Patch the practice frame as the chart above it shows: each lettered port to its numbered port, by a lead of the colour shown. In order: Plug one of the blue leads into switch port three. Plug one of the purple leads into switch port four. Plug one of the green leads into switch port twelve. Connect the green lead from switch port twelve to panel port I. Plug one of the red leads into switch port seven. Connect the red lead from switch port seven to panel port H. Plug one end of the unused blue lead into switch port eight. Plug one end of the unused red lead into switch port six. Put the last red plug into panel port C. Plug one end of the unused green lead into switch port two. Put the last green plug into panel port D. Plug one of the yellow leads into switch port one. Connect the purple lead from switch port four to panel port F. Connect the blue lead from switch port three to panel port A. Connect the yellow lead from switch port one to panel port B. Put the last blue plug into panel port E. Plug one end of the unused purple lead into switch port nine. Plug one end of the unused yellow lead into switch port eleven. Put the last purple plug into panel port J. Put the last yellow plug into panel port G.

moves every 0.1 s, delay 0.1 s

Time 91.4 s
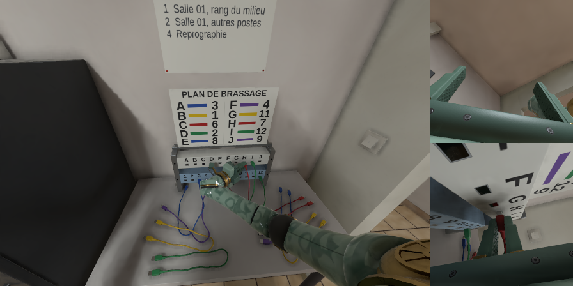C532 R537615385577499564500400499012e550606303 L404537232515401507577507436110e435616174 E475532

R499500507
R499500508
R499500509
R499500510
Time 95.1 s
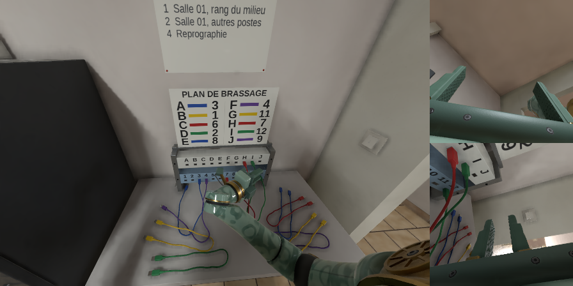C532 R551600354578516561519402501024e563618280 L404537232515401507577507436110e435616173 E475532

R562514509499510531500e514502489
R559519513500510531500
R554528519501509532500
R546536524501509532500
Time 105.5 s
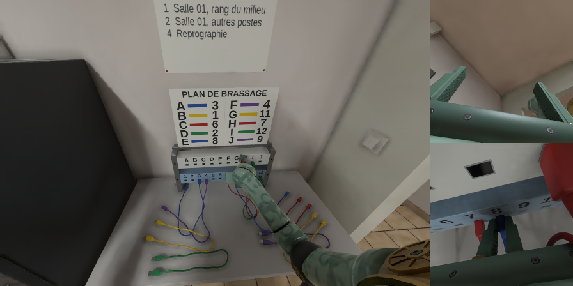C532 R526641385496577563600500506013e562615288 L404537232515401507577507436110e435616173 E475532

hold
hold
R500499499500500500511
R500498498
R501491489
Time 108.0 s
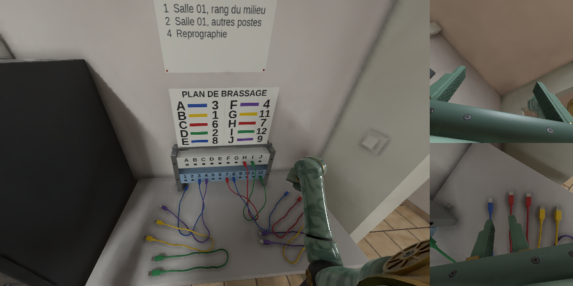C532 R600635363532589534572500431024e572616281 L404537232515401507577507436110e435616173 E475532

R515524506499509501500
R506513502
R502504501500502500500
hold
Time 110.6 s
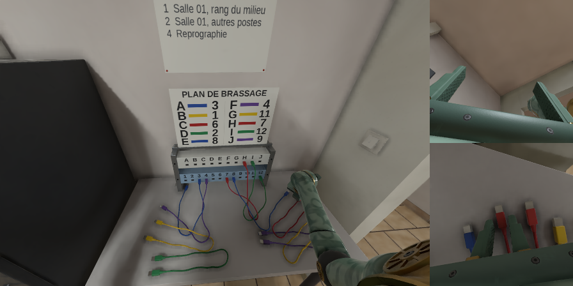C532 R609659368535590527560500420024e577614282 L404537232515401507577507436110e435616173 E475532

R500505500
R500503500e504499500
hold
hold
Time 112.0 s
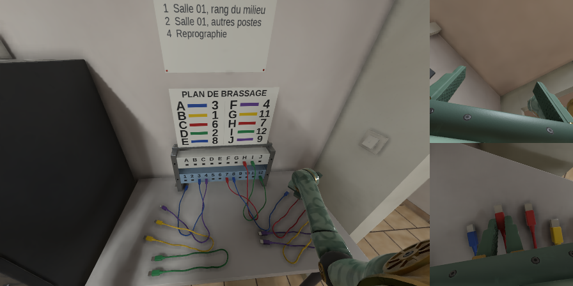C532 R609654368535589529563501422013e578614282 L404537232515401507577507436110e435616173 E475532

R495446498502486497500e505499498
R492445497503484497500
R488446496503483498500
R483447495504483498500
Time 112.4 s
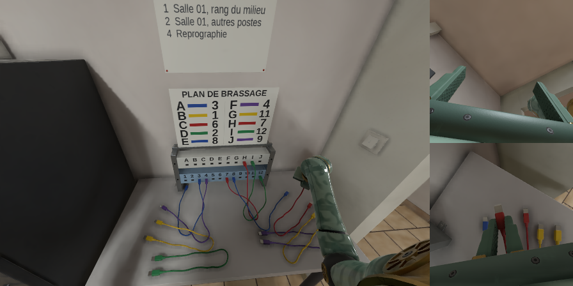C532 R606629367530586541580501440013e579614281 L404537232515401507577507436110e435616173 E475532

R475451494504484497500
R467456492504484498500e487501508
R459465491504483498500
R454473490503483499500
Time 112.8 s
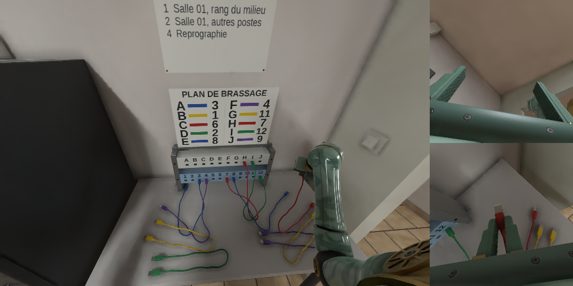C532 R593610364521582553592501461013e574615284 L404537232515401507577507436110e435616173 E475532

R449481489503483499500
R446488489503483500500
R445494488502483500500
R445499488501483500500
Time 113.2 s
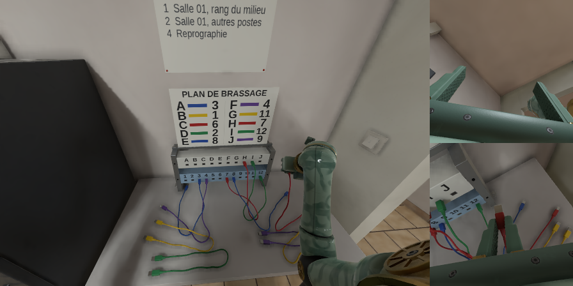C532 R571604360508579560599501484013e563617282 L404537232515401507577507436110e435616173 E475532

R444502489500484500500e481505492
R444504490499485501500e481503493
R444507490498489501500e478502493
R444508491497494500500e477502493
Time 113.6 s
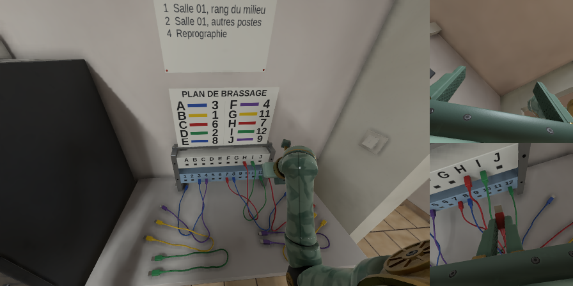C532 R548605356496580560600501504013e555619279 L404537232515401507577507436110e435616173 E475532

R444510492497498500500
R445512494497499500500
R447515498496500500500
R450519504496500500500e486497506
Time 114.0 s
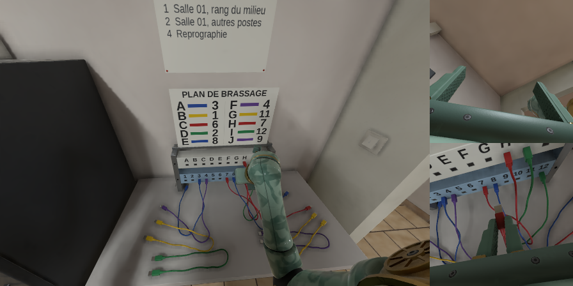C532 R524611353496583556600500506013e545619278 L404537232515401507577507436110e435616174 E475532

R458526514496499500500e500496513
R468534523496499500500e511495518
R481540529496500500500e517493521
R489543532496500500500e519493522
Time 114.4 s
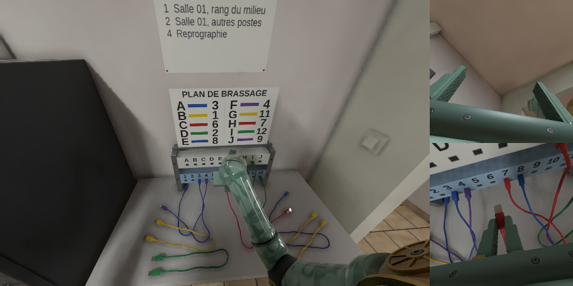C532 R510625362498586551600499506013e547616285 L404537232515401507577507436110e435616173 E475532

R494540534
R497535533498499501500
R499526528
R500516520499500500500
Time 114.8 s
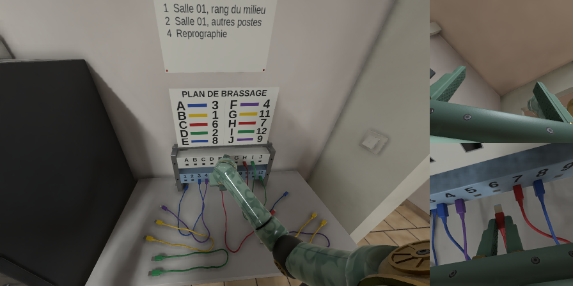C532 R508640375497588547600499506013e551612293 L404537232515401507577507436110e435616173 E475532

R501506511
hold
hold
hold
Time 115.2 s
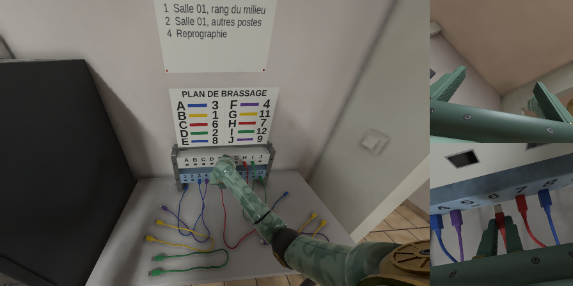C532 R508641378498588547600499506013e551611295 L404537232515401507577507436110e435616173 E475532

hold
R500500501499500501500
R500500502
R500499503499500500500
R500499503
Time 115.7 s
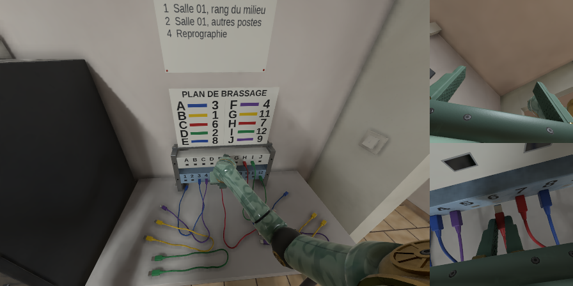C532 R508641378497589546600500506013e550611296 L404537232515401507577507436110e435616173 E475532

R500499504
R500499504
R500499505
R500500505
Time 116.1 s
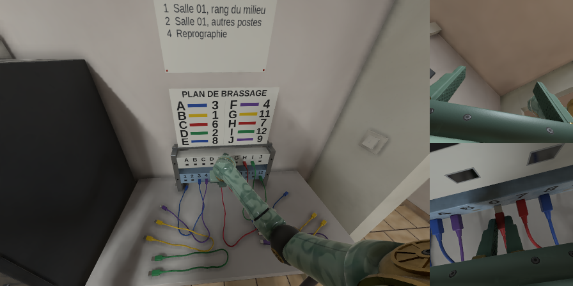C532 R508641380497589546600500506013e550610297 L404537232515401507577507436110e435616173 E475532

R500499506
R500499506
R500499507
R500499508
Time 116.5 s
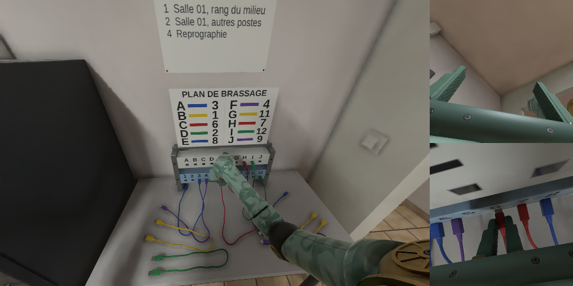C532 R508641382497589545600500506013e549609299 L404537232515401507577507436110e435616174 E475532

R500499509
R500499510
R500499510
R500500512
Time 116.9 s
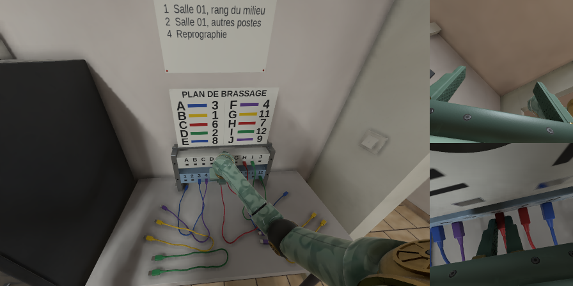C532 R507641384497590544600500506013e548608301 L404537232515401507577507436110e435616174 E475532

hold
R500500513
hold
hold
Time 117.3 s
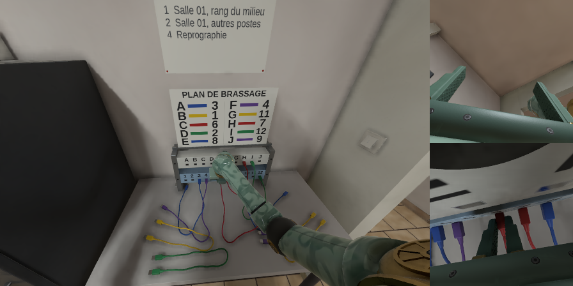C532 R507641384498590543600499507013e548607302 L404537232515401507577507436110e435616175 E475532

hold
R500500505
R501500499
R501500498
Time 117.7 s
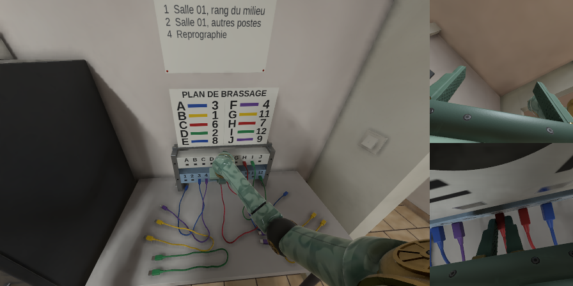C532 R508641383498590544600500506013e548607301 L404537232515401507577507436110e435616174 E475532

hold
hold
hold
R500499499500500500511
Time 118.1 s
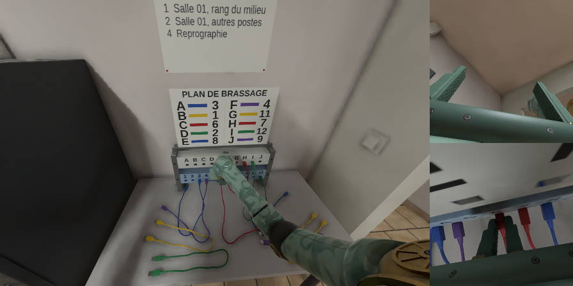C532 R508641383497589546600500506013e549608299 L404537232515401507577507436110e435616173 E475532

hold
hold
R500500500
R500499499
R501492491500500501500
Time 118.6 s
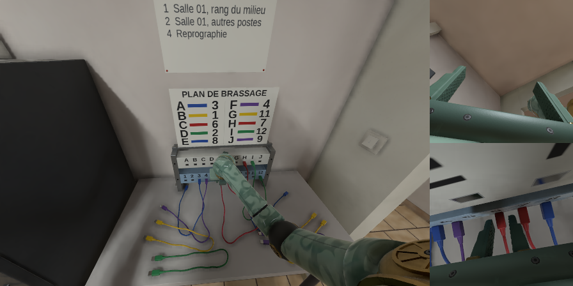C532 R508641383497589546600500506024e549609299 L404537232515401507577507436110e435616173 E475532

R502483481500500503500
R503468472499500506500e501510484
R502457468499500508476
R502449470498500510500
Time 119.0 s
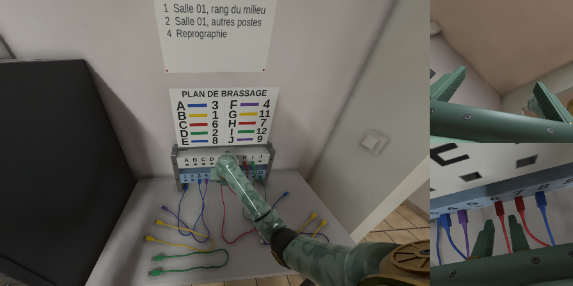C532 R508631374491589545600506507024e549613293 L404537232515401507577507436110e435616173 E475532

R501447477498500511500
R497450495498500512500
R497458511498500512500
R517475515498500511500e495489516
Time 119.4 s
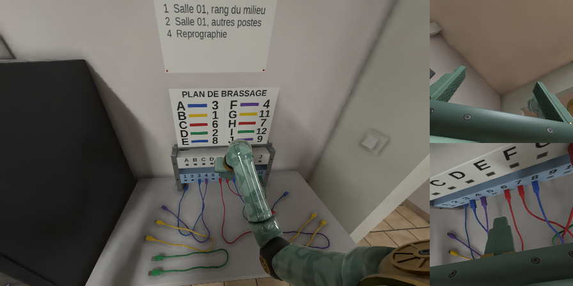C532 R508610368476587544597523507000e537610294 L404537232515401507577507436110e435616174 E475532

R542491509498500509500e515499507
R557498497499501507500e521506499
R560499488499504504500e526509493
R558502482500513500500
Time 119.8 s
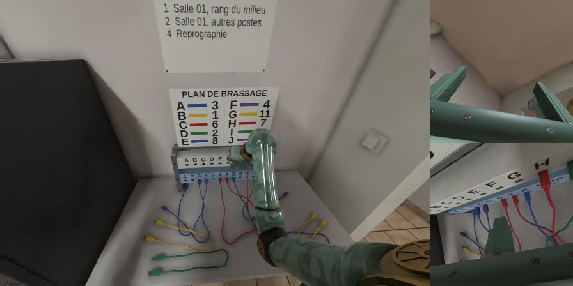C532 R525606370466584542593536505000e545611295 L404537232515401507577507436110e435616173 E475532

R556505479500522497500
R554512475498529494500
R551518473497533492500
R544527471496534490500
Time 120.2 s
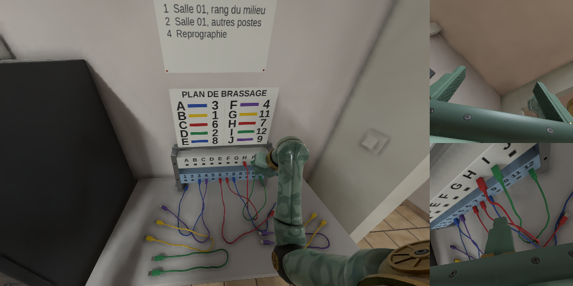C532 R549609360486586549591531473000e552617284 L404537232515401507577507436110e435616173 E475532

R538536470495534489500
R530543470493534489500e513511463
R523548472492534490500e506507469
R515550476492534493500e496504477
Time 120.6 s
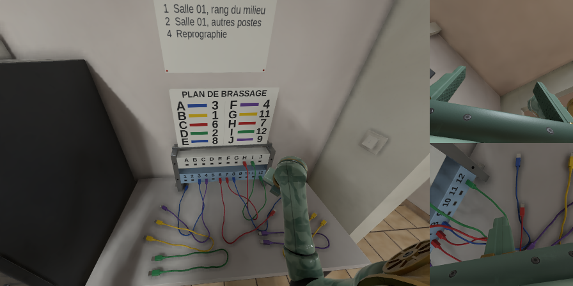C532 R564625348522589540570514430000e557622268 L404537232515401507577507436110e435616174 E475532

R509548480492532495500e489502486
R504539487494526496500
R502527494496518498527
R500513498498509499500
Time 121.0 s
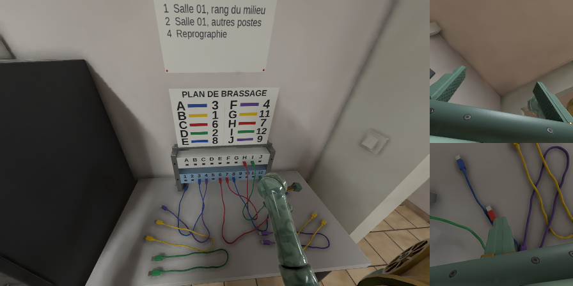C532 R567644341541589517535501406000e552622265 L404537232515401507577507436110e435616173 E475532

hold
hold
hold
hold
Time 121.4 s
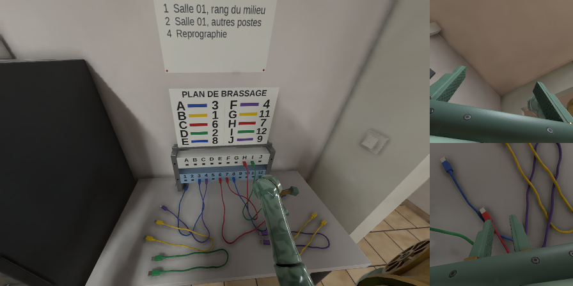C532 R567646340543589514530500405027e551622266 L404537232515401507577507436110e435616173 E475532

R500503504500497500500
R500506508500492500500
R501509511500487500500
R500511512500483500500
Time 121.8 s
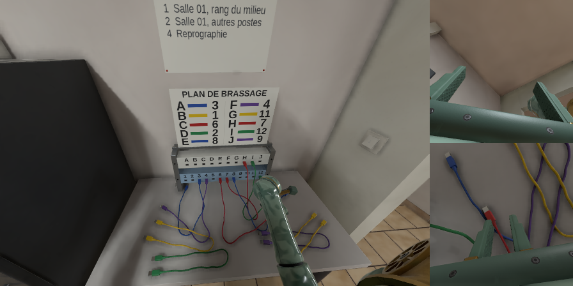C532 R567648343541589518540500408027e557622266 L404537232515401507577507436110e435616173 E475532

R500512512500481500500e535497500
R499512511500482501500e536495501
R500512509500485500500
R500510506500489500500
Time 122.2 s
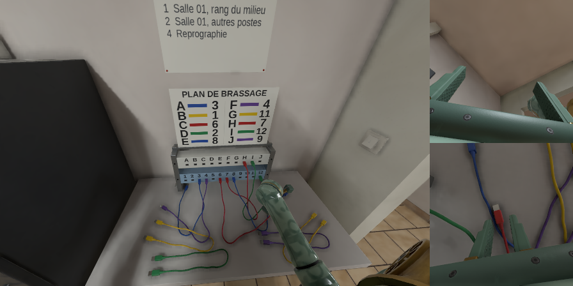C532 R567654348536589527562500421027e570620266 L404537232515401507577507436110e435616173 E475532

R500506502
hold
hold
hold
R501503501500500500496
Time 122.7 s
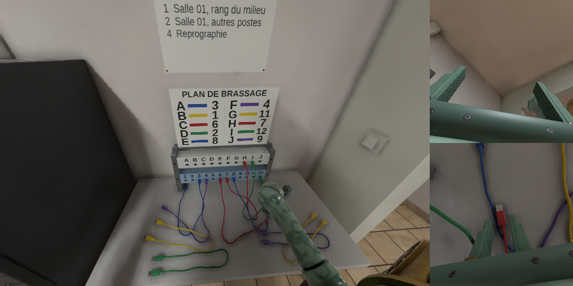C532 R567655348534589529565500424027e573620266 L404537232515401507577507436110e435616173 E475532

R502506502
R502507502
R502506502
R501506501
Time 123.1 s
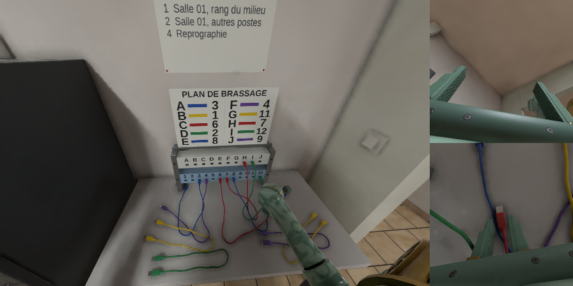C532 R568657349534589529565500424023e574619266 L404537232515401507577507436110e435616173 E475532

R501505501
R503503498
R506501495
R507500493
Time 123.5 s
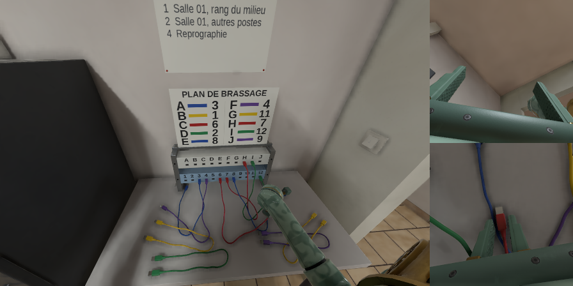C532 R569660349534589529565500424023e575619265 L404537232515401507577507436110e435616173 E475532

R507500493
R506500493
R506500493
hold
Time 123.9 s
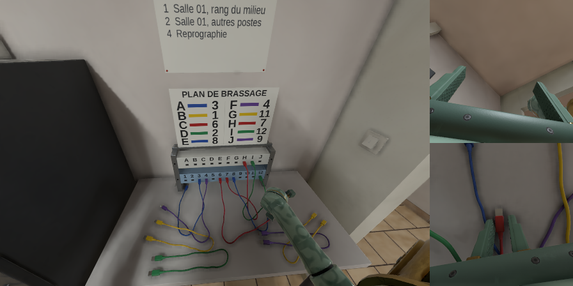C532 R572660346534589529565500424023e578619262 L404537232515401507577507436110e435616173 E475532

hold
hold
hold
hold
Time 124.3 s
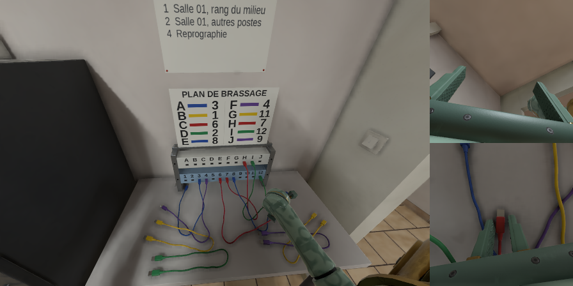C532 R573660345534589529565500424023e578619262 L404537232515401507577507436110e435616173 E475532

hold
R500500500500502501500
R499500500499504502500
R498501500498505503500
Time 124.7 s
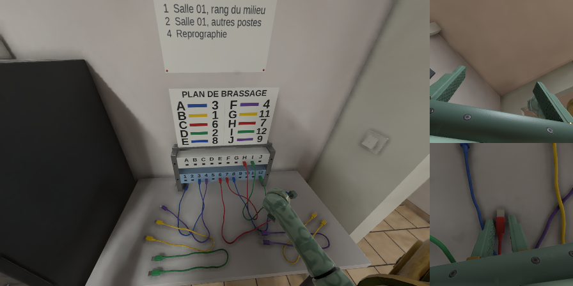C532 R572660345534590528564500423023e576619262 L404537232515401507577507436110e435616173 E475532

R498501500497504503500
R499501500498503503500e496500505
R499501500498502502500
R500501499498501502500
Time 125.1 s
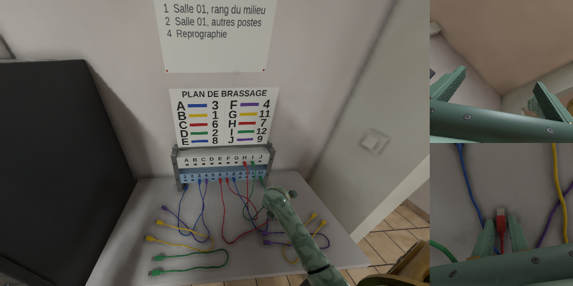C532 R572660345531592523559500420023e574620264 L404537232515401507577507436110e435616173 E475532

hold
hold
R500500500500500500477
hold
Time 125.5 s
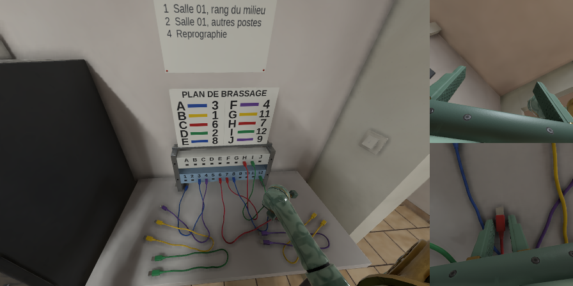C532 R572661345530593522559500419021e574620264 L404537232515401507577507436110e435616173 E475532

hold
hold
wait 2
R500491500
R501481500501500498500
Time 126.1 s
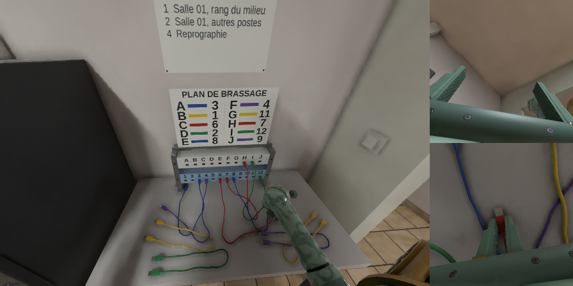C532 R572660345530593522559500419013e573620264 L404537232515401507577507436110e435616173 E475532

R501469500503500495500
R502461501505500492500e492502502
R503457501506500489500e493501504
R504456502507500488500e493501506
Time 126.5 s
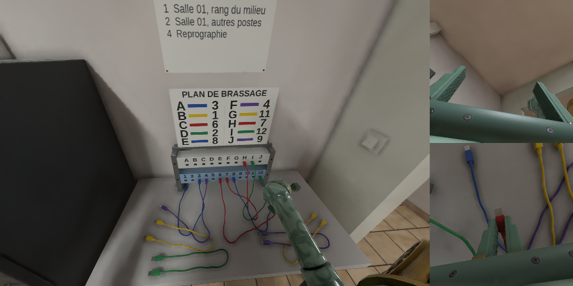C532 R572644346539588528559499420013e570621265 L404537232515401507577507436110e435616173 E475532

R504456503508500487500e494500507
R503456503508500486500e496500508
R499456503509500485500
R493458503509499484500
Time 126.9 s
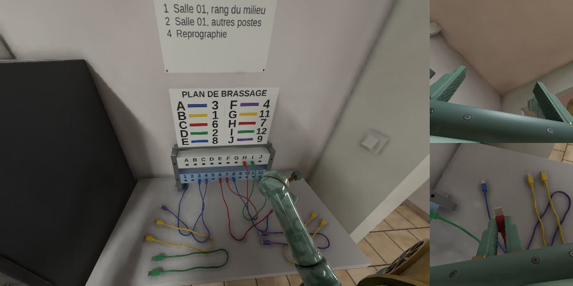C532 R573625347555574538559497420013e567620268 L404537232515401507577507436110e435616173 E475532

R481465500509498485500
R470472498509496486500
R463482495508491488500e501499502
R460489493507486490500e510499500
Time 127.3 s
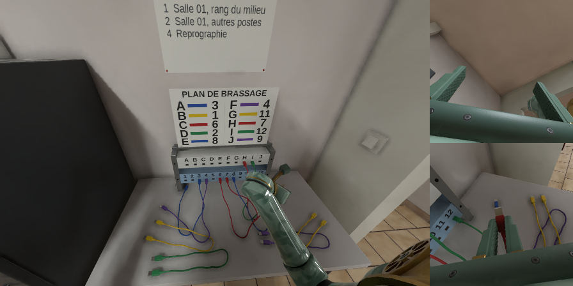C532 R562613346566556551564494423013e565620271 L404537232515401507577507436110e435616173 E475532

R458495492507482492500e514498499
R457498493505480494500e514497501
R456500494503480497500e511497505
R456501495501480499500e506497508
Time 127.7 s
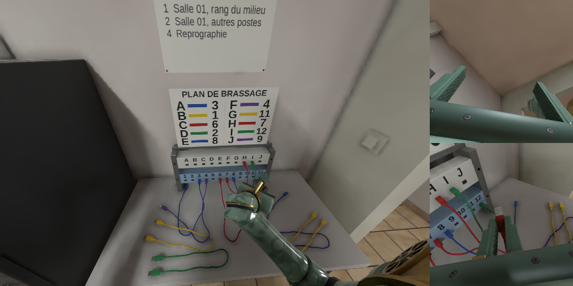C532 R544611344554545571582493443013e570619272 L404537232515401507577507436110e435616174 E475532

R456502496499480501500e502497510
R456502498497480503500e498497512
R456503500494481503500e493497513
R455503503491480504500e489497515
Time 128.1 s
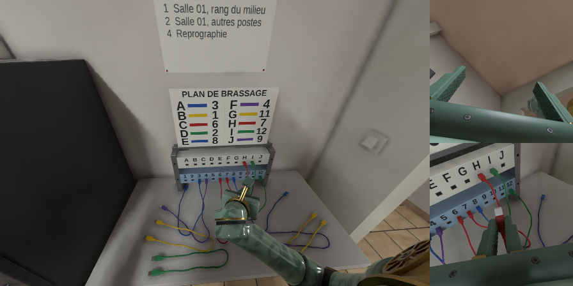C532 R527611343534547581593493465013e569619275 L404537232515401507577507436110e435616173 E475532

R455503506489480504500e486497517
R457502510487481504500e482496520
R460501516486482503500
R462500521485484503500
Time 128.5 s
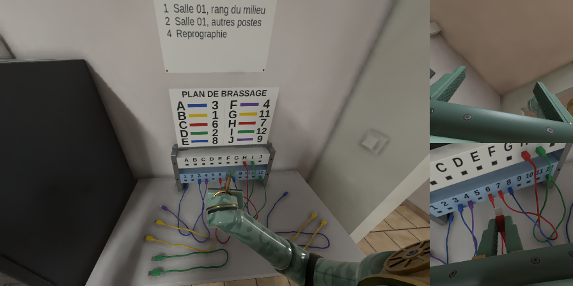C532 R507612347507564577600495495013e561617284 L404537232515401507577507436110e435616173 E475532

R465500527484489502500
R468500531484495502500e459486526
R473500535485498501500e463481528
R477501537487499501500e469477529
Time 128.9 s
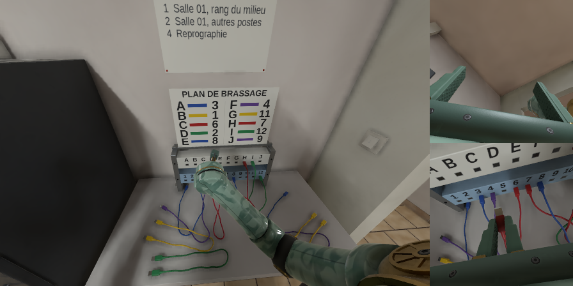C532 R494613360499579561600497506013e545611295 L404537232515401507577507436110e435616173 E475532

R482502538489500502500e479475529
R488504537491500502500
R493504529493500501500
R497504520496500501500
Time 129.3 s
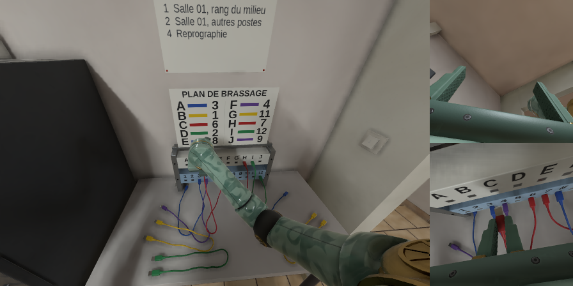C532 R488614374498587550600499506013e538601306 L404537232515401507577507436110e435616173 E475532

R499502510498500501500
hold
hold
hold
